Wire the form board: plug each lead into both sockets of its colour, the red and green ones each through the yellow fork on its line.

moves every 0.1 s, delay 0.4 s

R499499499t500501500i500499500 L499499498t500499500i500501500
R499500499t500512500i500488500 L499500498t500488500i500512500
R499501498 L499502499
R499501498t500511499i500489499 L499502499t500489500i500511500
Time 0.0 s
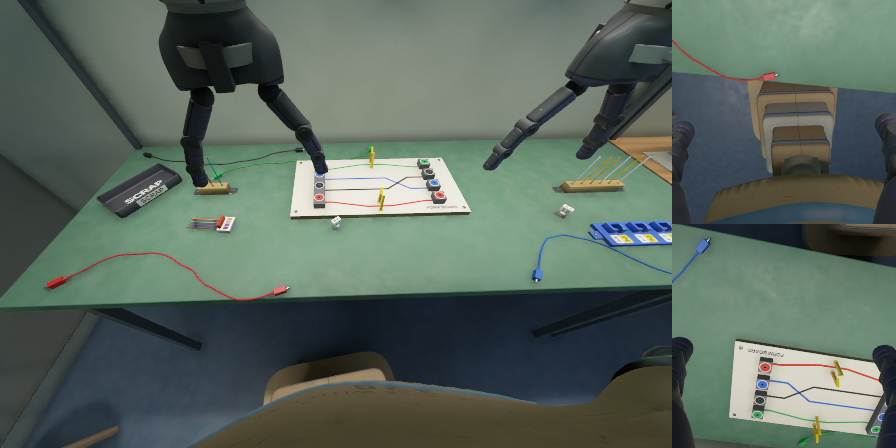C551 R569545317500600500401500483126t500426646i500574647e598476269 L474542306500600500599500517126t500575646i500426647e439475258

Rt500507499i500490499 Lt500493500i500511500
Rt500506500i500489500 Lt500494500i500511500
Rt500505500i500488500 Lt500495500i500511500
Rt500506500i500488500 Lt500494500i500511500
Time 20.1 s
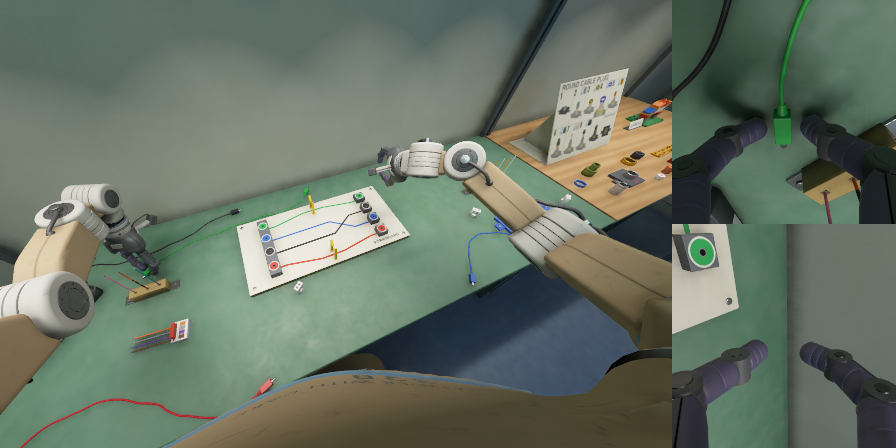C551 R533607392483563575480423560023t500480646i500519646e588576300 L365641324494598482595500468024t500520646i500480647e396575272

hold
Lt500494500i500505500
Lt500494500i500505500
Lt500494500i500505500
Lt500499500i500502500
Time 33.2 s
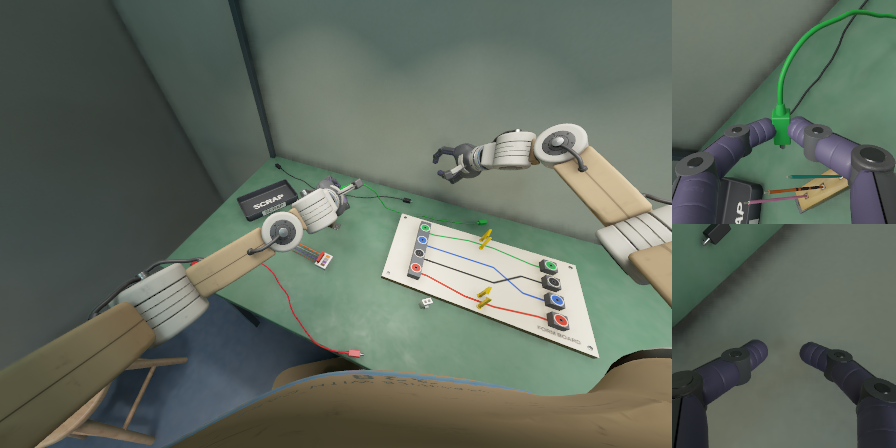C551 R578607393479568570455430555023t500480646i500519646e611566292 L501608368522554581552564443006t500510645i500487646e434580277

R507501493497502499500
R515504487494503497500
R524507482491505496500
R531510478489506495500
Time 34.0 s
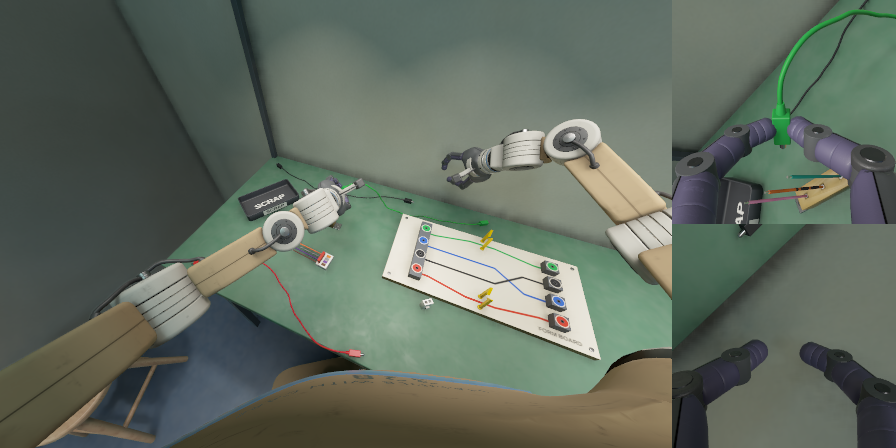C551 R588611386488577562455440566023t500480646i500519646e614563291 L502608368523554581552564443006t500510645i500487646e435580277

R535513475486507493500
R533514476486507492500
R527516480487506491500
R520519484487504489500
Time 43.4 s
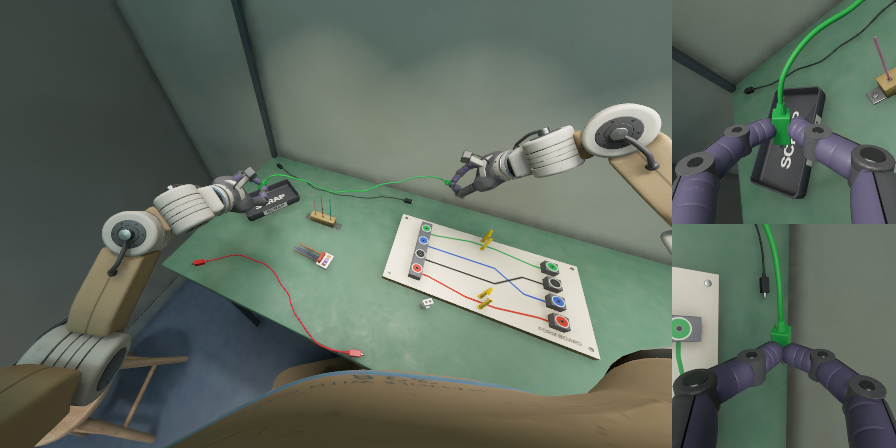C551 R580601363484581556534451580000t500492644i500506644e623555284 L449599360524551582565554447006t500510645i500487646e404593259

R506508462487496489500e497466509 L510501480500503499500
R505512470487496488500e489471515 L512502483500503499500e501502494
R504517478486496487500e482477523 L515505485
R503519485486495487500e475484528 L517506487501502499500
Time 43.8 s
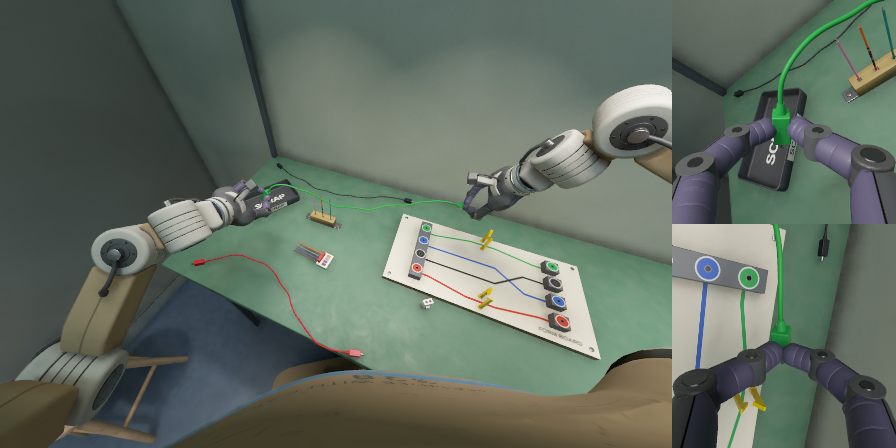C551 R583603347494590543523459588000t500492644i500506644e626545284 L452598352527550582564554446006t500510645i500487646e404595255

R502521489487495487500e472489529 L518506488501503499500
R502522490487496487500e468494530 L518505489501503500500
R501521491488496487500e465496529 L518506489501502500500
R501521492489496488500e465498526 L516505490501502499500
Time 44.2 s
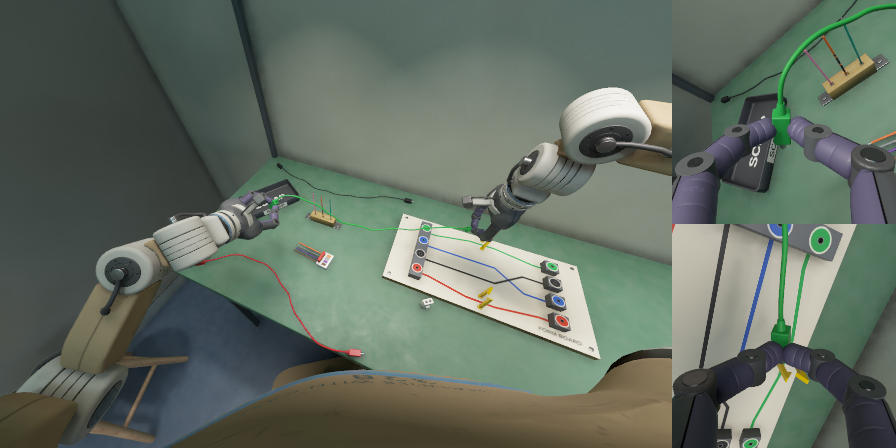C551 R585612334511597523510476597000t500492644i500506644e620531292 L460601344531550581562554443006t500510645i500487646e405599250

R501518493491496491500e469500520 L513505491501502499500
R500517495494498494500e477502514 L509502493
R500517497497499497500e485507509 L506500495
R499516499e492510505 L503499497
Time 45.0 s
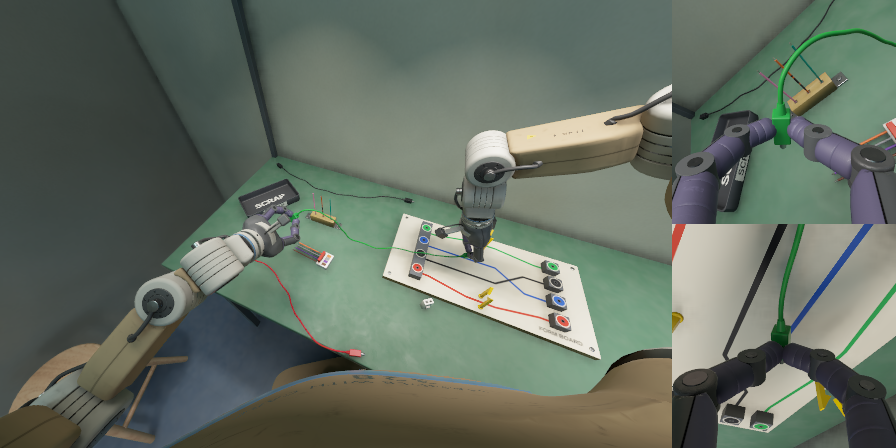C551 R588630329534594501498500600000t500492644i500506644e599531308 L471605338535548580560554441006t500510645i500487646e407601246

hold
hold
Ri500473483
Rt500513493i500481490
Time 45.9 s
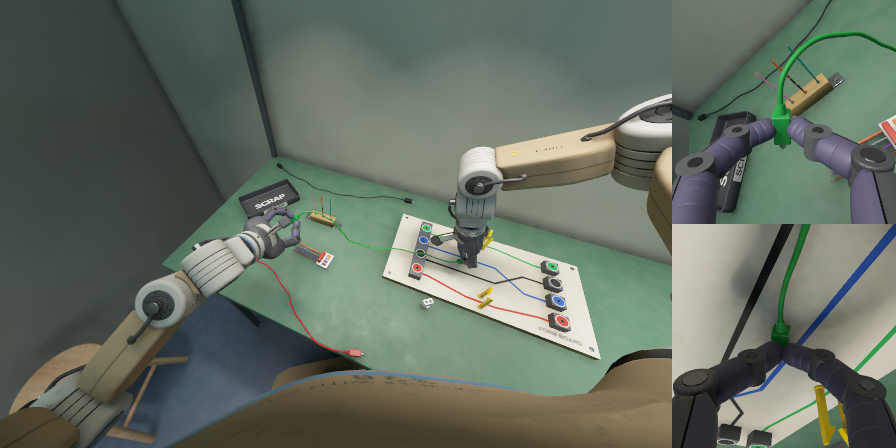C551 R588636329534594501498500600000t500492644i500506644e598535309 L471605338535549580560554441006t500510645i500487646e407601245

Rt500499500
Rt500502500i500499500
Ri500499500
Rt500502500
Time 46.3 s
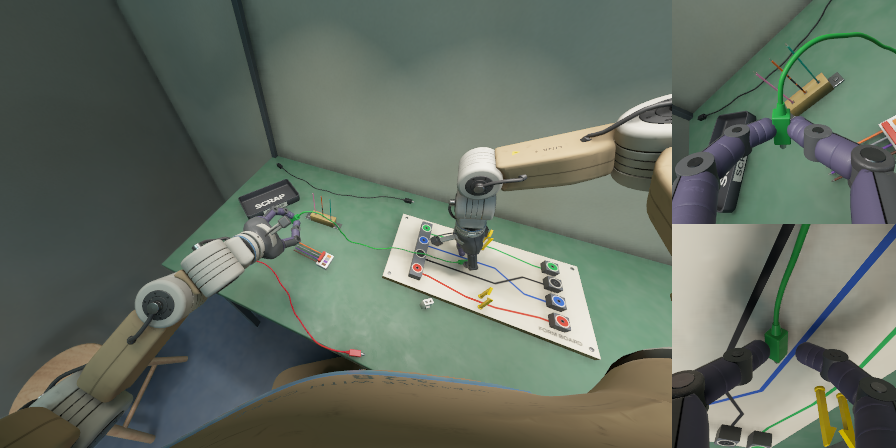C551 R588636329534594501498500600025t500479646i500520647e598535309 L471605338535549580560554441006t500510645i500487646e407601245

hold
hold
hold
hold
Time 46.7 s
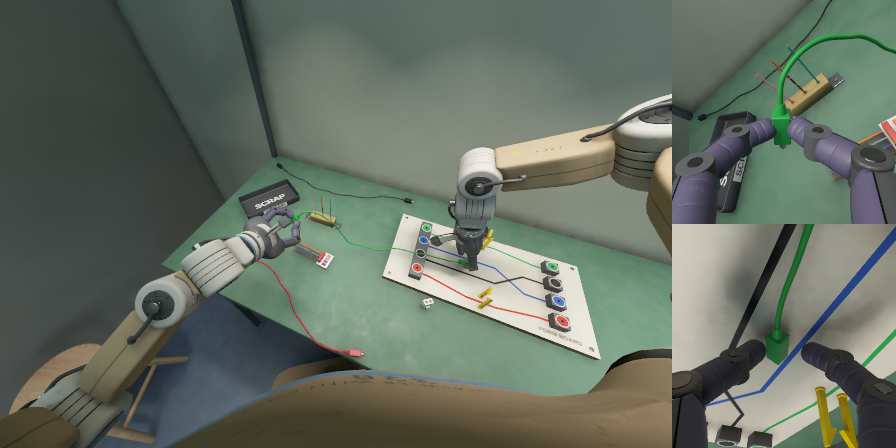C551 R587636329534594501498500600024t500479646i500520647e598535309 L471605338535549580560554441006t500510645i500487646e407601245

hold
hold
hold
hold
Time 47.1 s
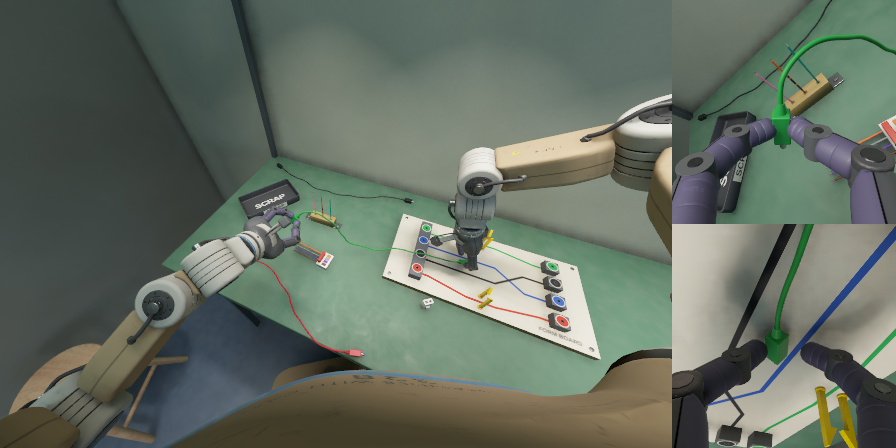C551 R587636329534594501498500600023t500480646i500520647e598535309 L471605338535549580560554441006t500510645i500487646e407601245

hold
hold
hold
hold
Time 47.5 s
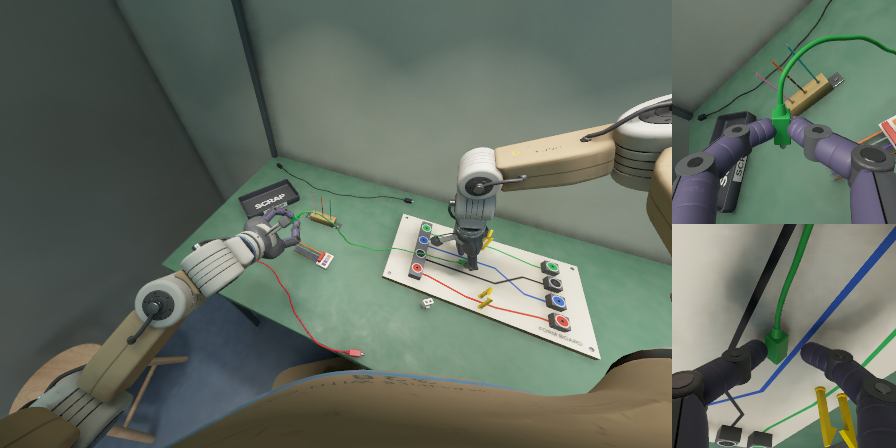C551 R587636329534594501498500600023t500480646i500520647e598535309 L471605338535549580560554441006t500510645i500487646e407601245

hold
hold
hold
hold
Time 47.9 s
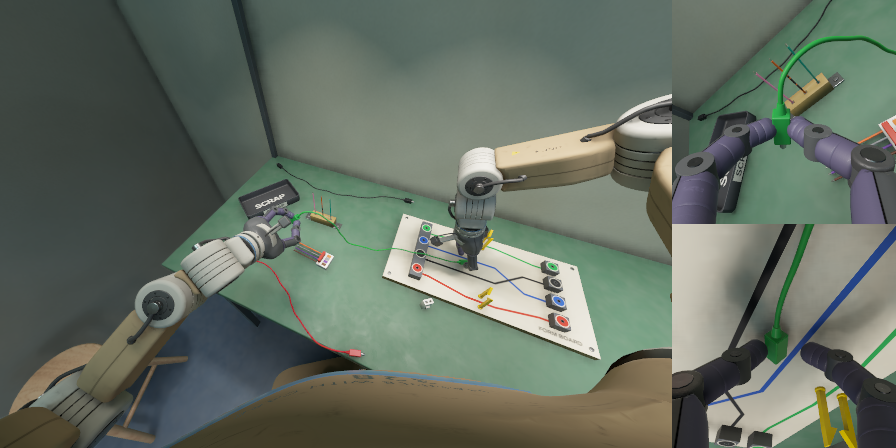C551 R587636329534594501498500600023t500480646i500520647e598535309 L471605338535549580560554441006t500510645i500487646e407601245

hold
hold
hold
hold
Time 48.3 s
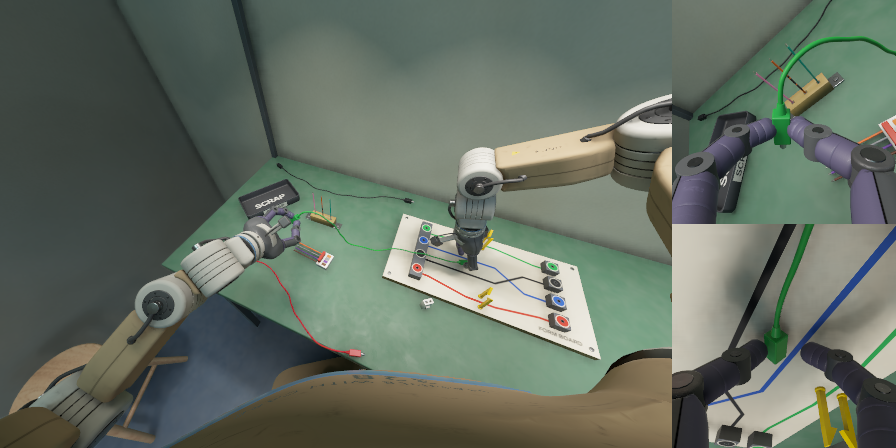C551 R587636329534594501498500600023t500480646i500520647e598535309 L471605338535549580560554441006t500510645i500487646e407601245

hold
hold
hold
hold
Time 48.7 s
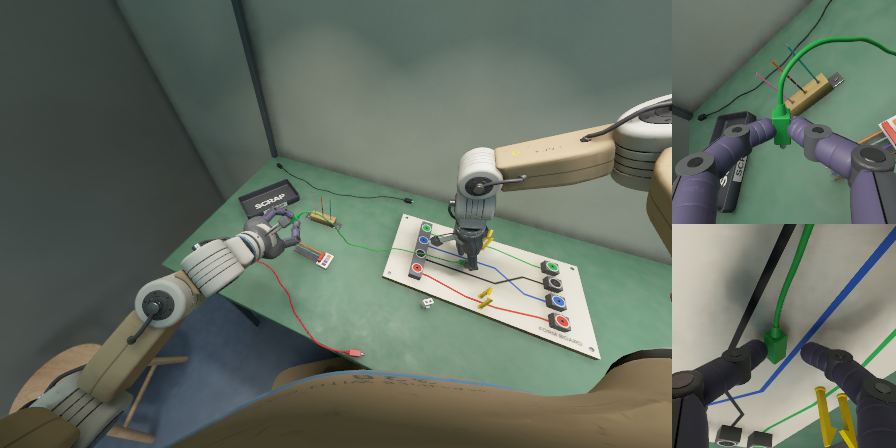C551 R587636329534594501498500600023t500480646i500520647e598535309 L471605338535549580560554441006t500510645i500487646e407601245

hold
hold
hold
hold
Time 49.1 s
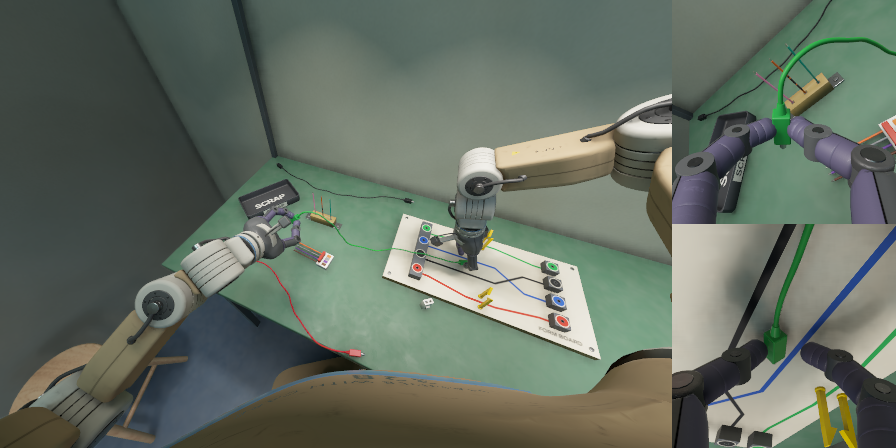C551 R587636329534594501498500600023t500480646i500520647e598535309 L471605338535549580560554441006t500510645i500487646e407601245

hold
hold
hold
hold
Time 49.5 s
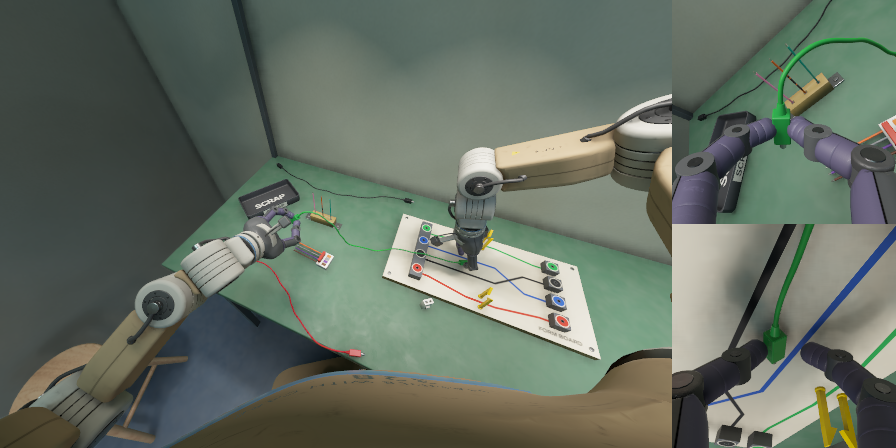C551 R587636329534594501498500600023t500480646i500520647e598535309 L471605338535549580560554441006t500510645i500487646e407601245

hold
hold
hold
hold
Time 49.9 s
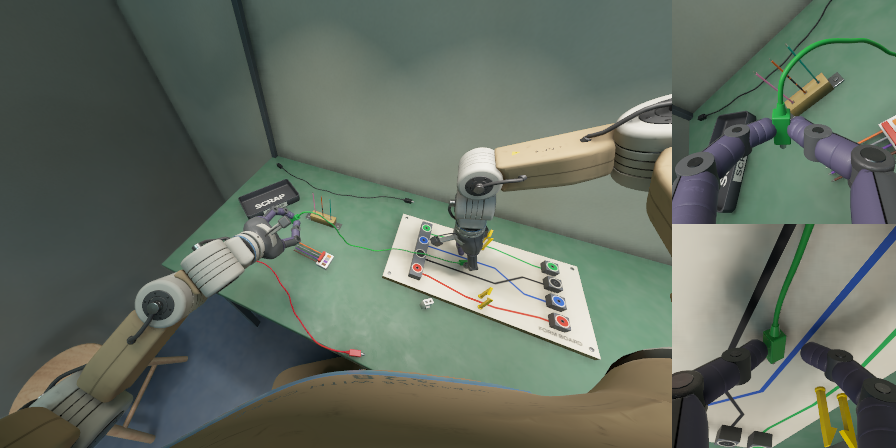C551 R587636329534594501498500600023t500480646i500520647e598535309 L471605338535549580560554441006t500510645i500487646e407601245

hold
hold
L500498500499502499500
L500498500496505498500
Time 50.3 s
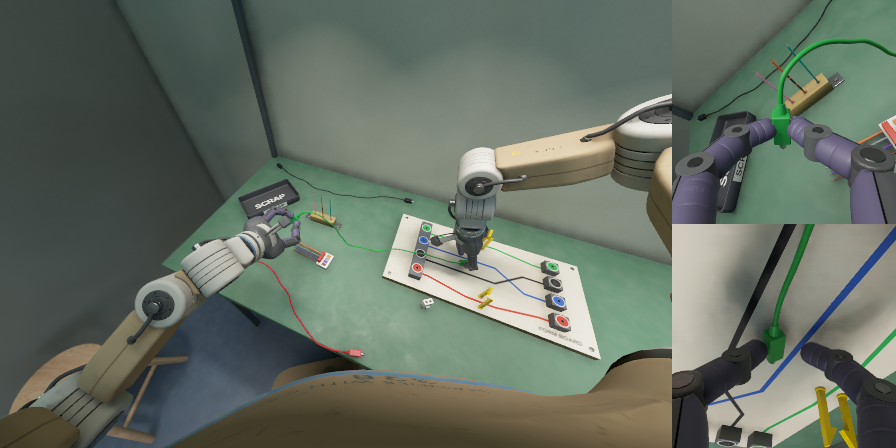C551 R587636329534594501498500600023t500480646i500520647e598535309 L471605338535549580560554441006t500510645i500487646e407601245

L499498500494509497500
L498499500492511496500
L498500499490512496500
L498499500489513496500
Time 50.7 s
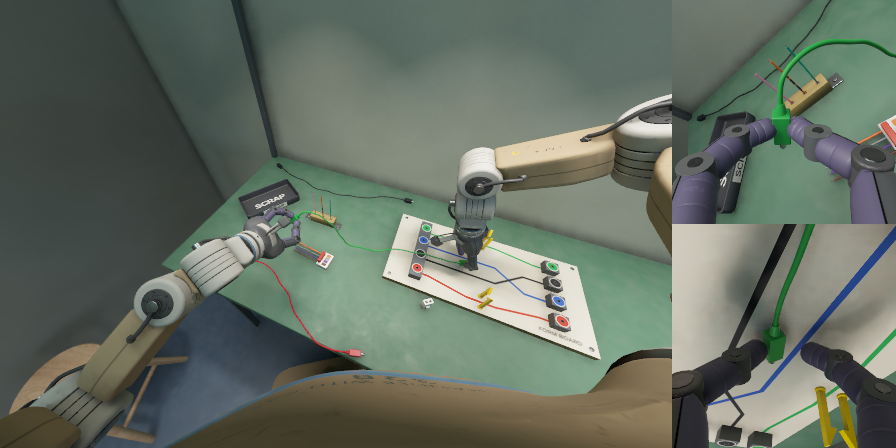C551 R587636329534594501498500600023t500480646i500520647e598535309 L471605338538549578559553439006t500510645i500487646e408601247

L498499500490514496500
L498498500490514495500e488476525
Re499504500 L498498500490514495500e486473524
L498499500490513496500e488472524
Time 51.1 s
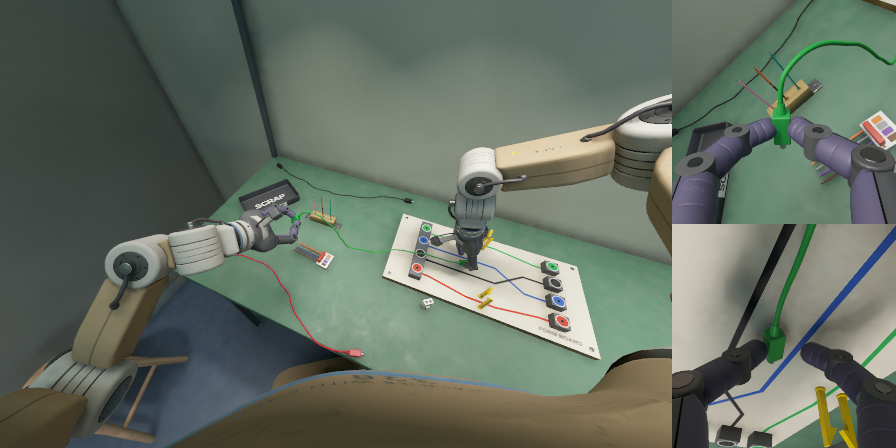C551 R587636329534594501498500600023t500480646i500520647e598535309 L472605338550555567552543426006t500510645i500487646e407597254

L498499500490512496500e491473523
L499498500491512496500e494474521
L499498500494509497500
L499498499496506498500e499484512
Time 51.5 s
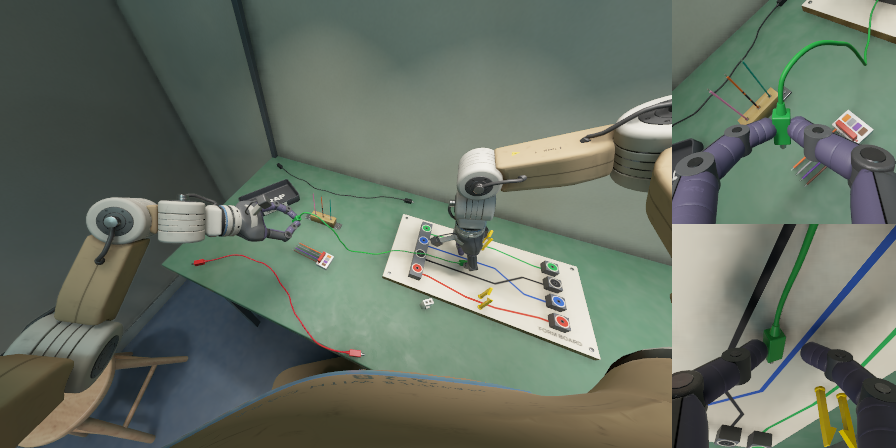C551 R587637329534594501498500600023t500480646i500520647e598536309 L472606338566559546537528411006t500510645i500487646e402587264

L500498499498503499500t500479489i500537475
L499498499
hold
hold
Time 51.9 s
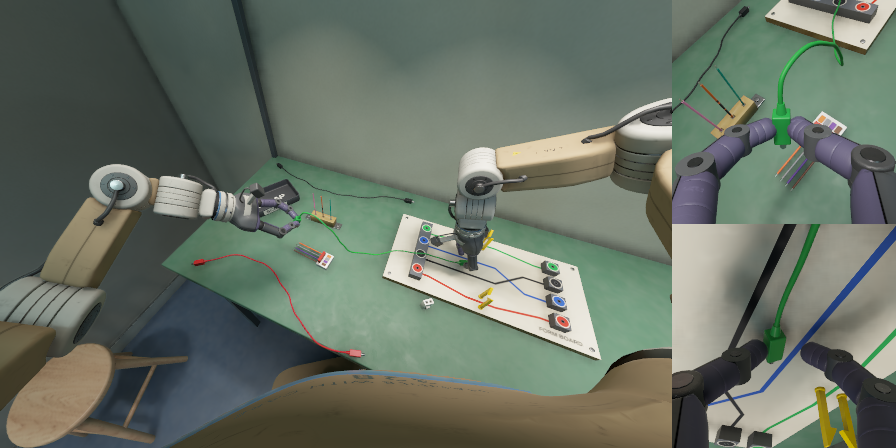C551 R588636329534594501498500600023t500480646i500520647e599536308 L471605338576560525522513403006t500510645i500487646e398576273

R500499496500503499500
R500499494500506499500
R500499493500506500500
R500499493500506500500 Lt500477488i500536477
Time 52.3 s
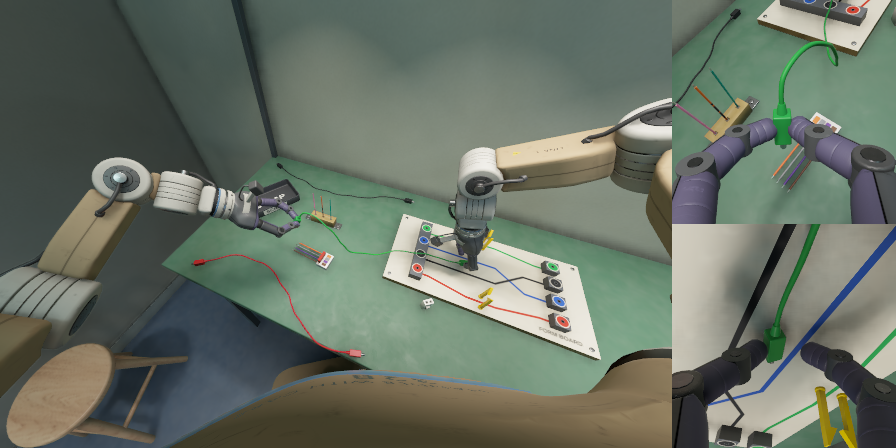C551 R588636329534594501498500600023t500480646i500520647e599536308 L471605338577560523520512403006t500511646i500488645e398575274

hold
hold
hold
hold
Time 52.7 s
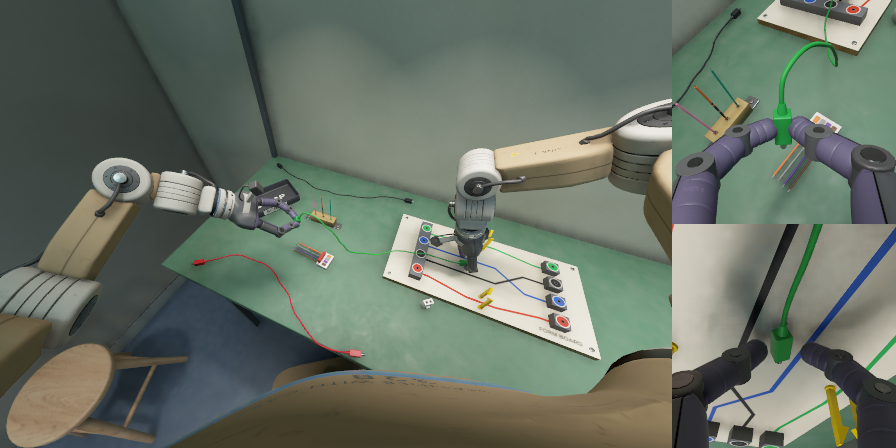C551 R588637327534594499505500600023t500480646i500520647e599537308 L471605338577560523520512403006t500511646i500488645e398575274

hold
hold
hold
hold
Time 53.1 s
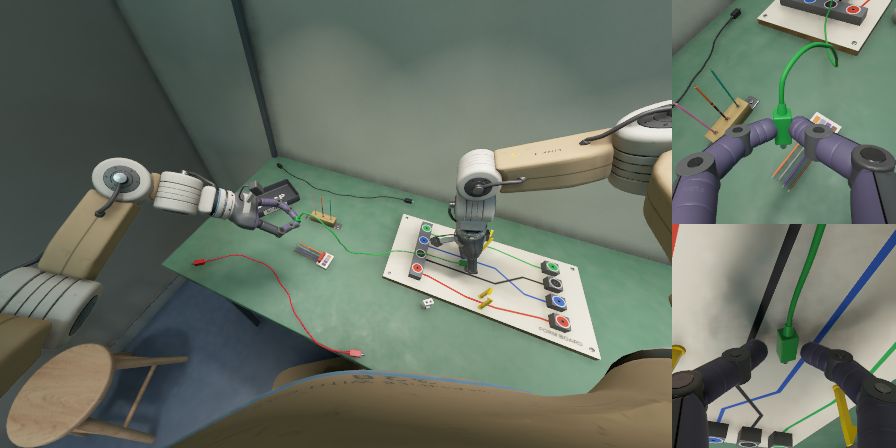C551 R588637326534594497508500600023t500480646i500520647e599537308 L471605338577560523520512403006t500511646i500488645e398575274

hold
hold
hold
hold
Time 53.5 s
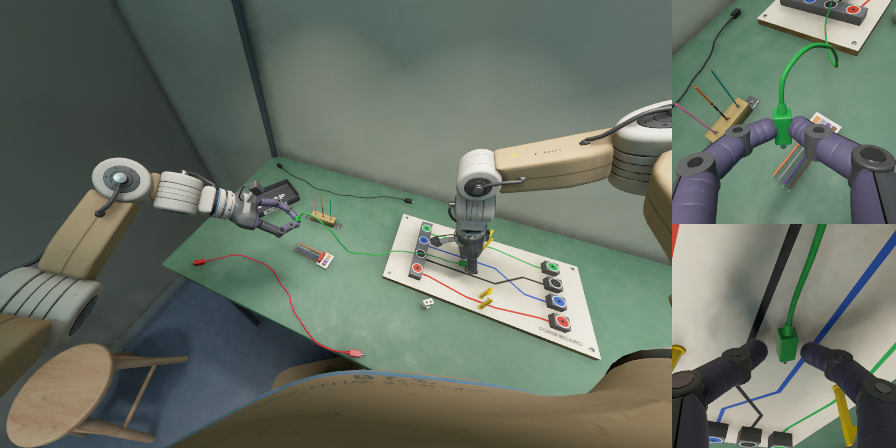C551 R588637326534594497508500600023t500480646i500520647e599537309 L471605338577560523520512403006t500511646i500488645e398575274

hold
hold
hold
hold
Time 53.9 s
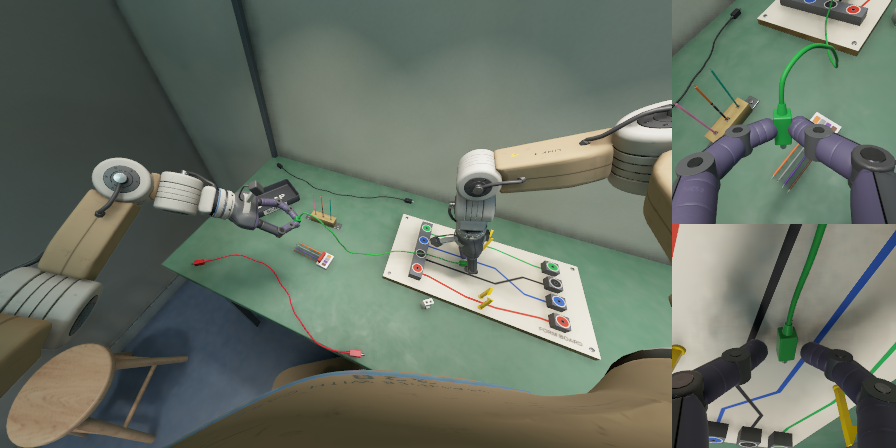C551 R588637326534594497508500600023t500480646i500520647e599537309 L471605338577560523520512403006t500511646i500488645e398575274

hold
hold
hold
hold
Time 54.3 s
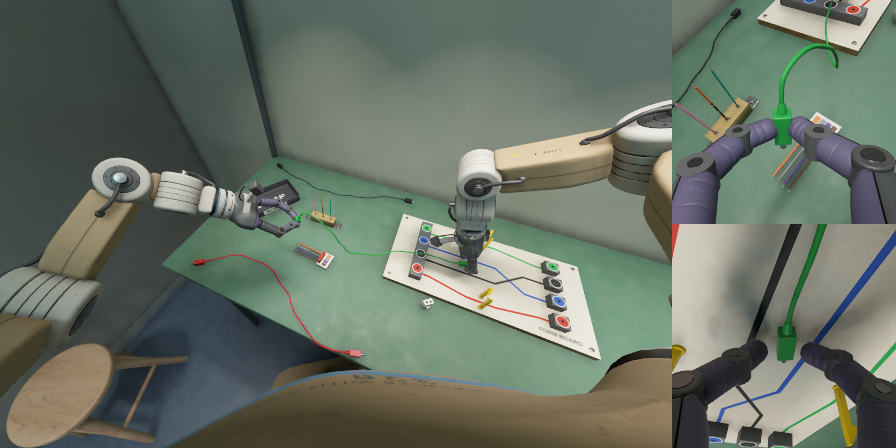C551 R588637326534594497508500600023t500480646i500520647e599537308 L471605338577560523520512403006t500511646i500488645e398575274

hold
hold
hold
hold
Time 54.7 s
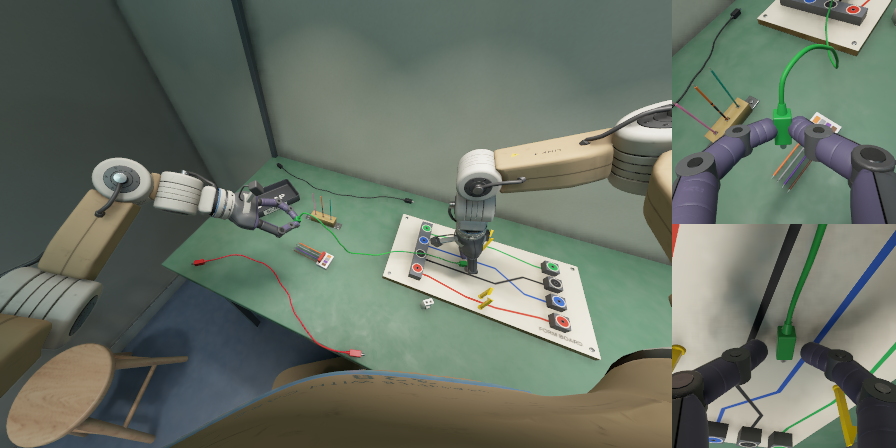C551 R588637326534594497508500600023t500480646i500520647e599537308 L471605338577560523520512403006t500511646i500488645e398575274

hold
hold
L499499498502497500500
L500499497504493500500e493509488
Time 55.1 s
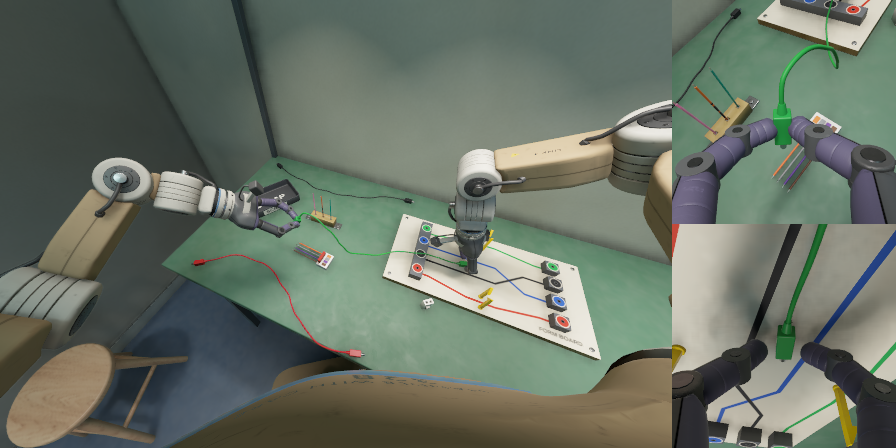C551 R588637326534594497508500600023t500480646i500520647e599537308 L471605338577560523520512403006t500511646i500488645e398575274

R500498498 L500499497506490500500t500476487i500535478
L500499496506488499500e491516481
L501499496505489499500
L501499497504492499500
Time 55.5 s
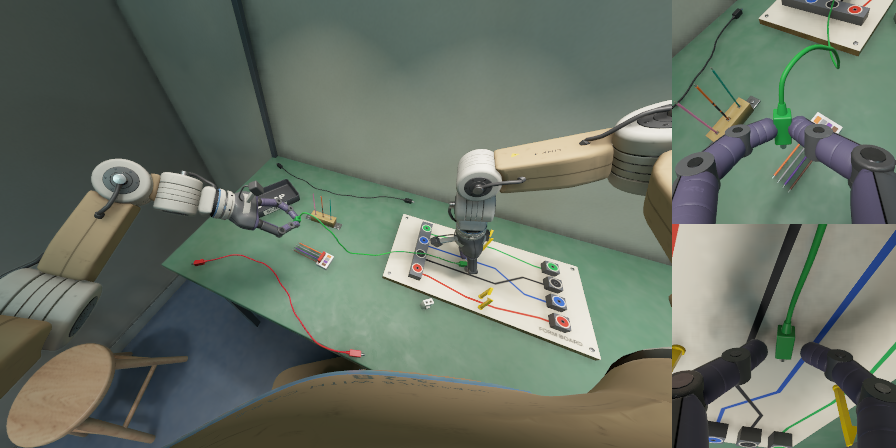C551 R588637326534594497508500600023t500480646i500520647e599537308 L471606338576560527523513404006t500511646i500488645e397577271

L500498498503496500500
hold
hold
hold
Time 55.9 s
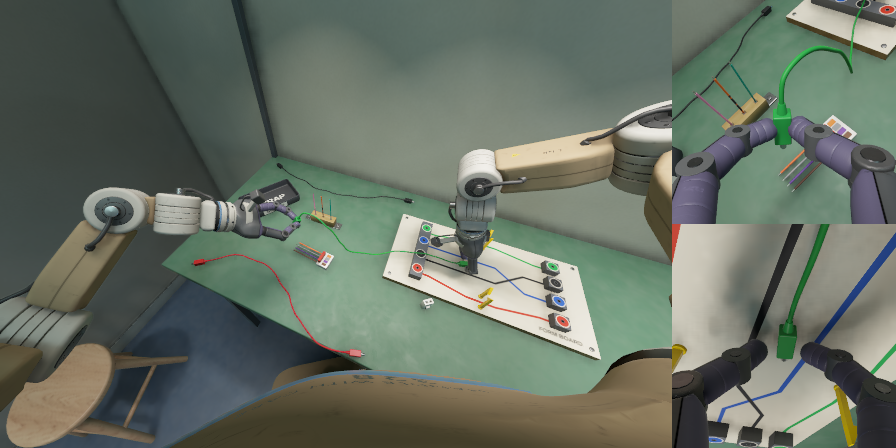C551 R588636326534594497508500600023t500480646i500520647e599537309 L472605337570556543538521410006t500511646i500488645e394583264

R499501499500502500500
R499503500500503500500
R499504500500503500500
R499503500500502500500
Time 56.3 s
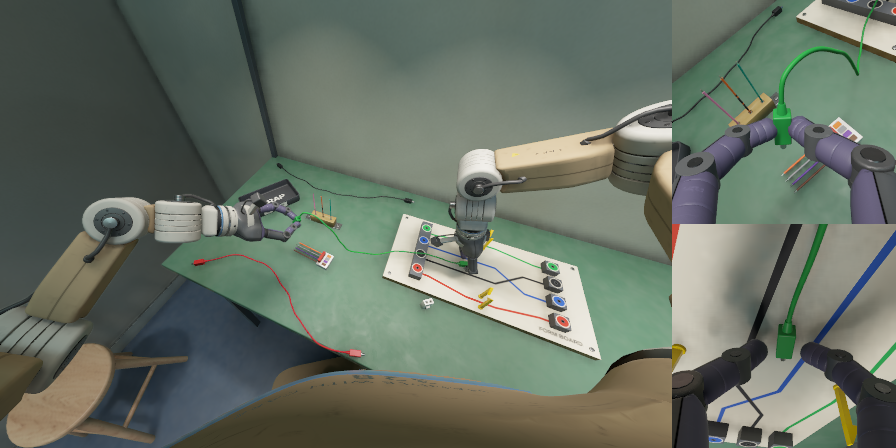C551 R588636326534594497508500600023t500480646i500520647e599537309 L472605337569556545540522411006t500511646i500488645e394584263

R499501499
R500501499500501501500
hold
hold
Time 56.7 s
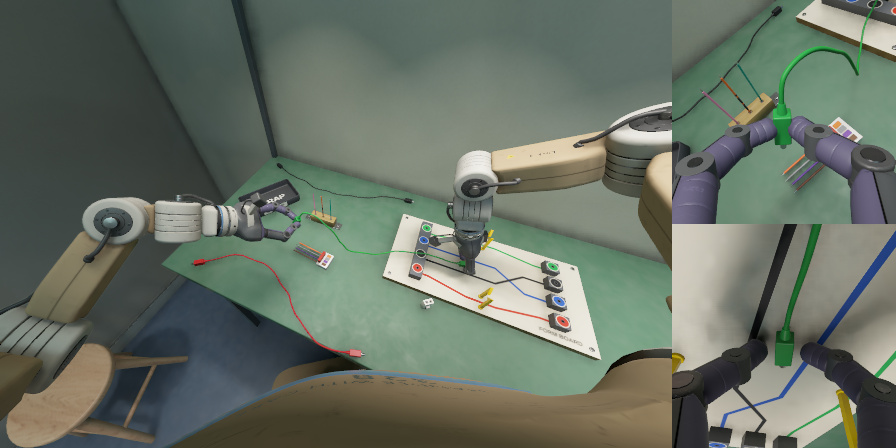C551 R588638327534594496512500599023t500480646i500519647e598538309 L472605337569556545540522411006t500511646i500488645e394584264

R499499499
R499497499
R500497499
hold
hold
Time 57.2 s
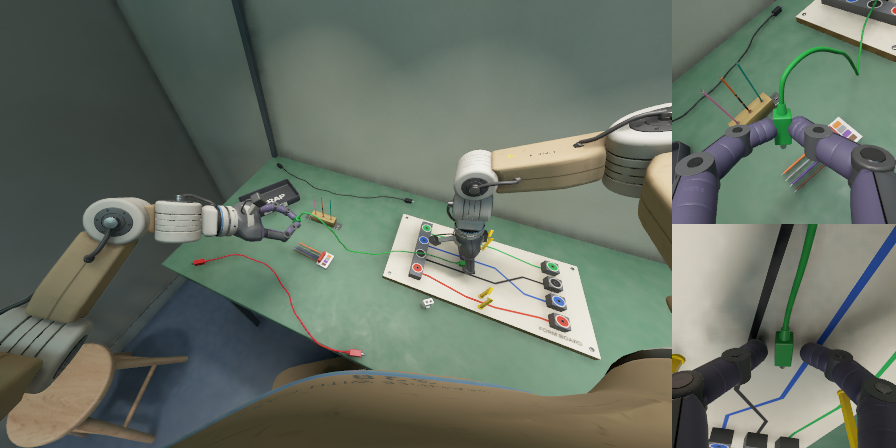C551 R588638327534594495513501599023t500480646i500519646e598538309 L472605337569556545540522411006t500511646i500488645e394584264

hold
hold
hold
R500498499
hold
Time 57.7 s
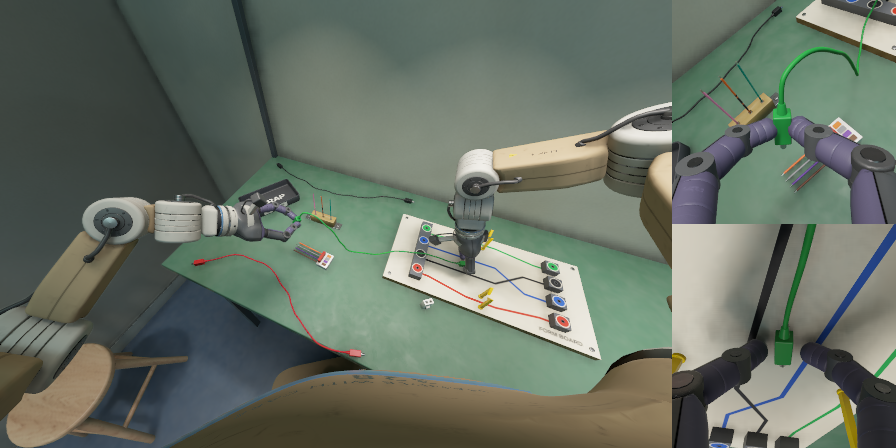C551 R588638327534594495513501599023t500480646i500520647e598538309 L472605337569556545540522411006t500511646i500488645e394584263

hold
Rt500505500i500495500
hold
Rt500505500i500495500
Rt500505500i500495500
Rt500505500i500495500
Rt500505500i500495500
Rt500505498i500492497
Rt500514493i500478489
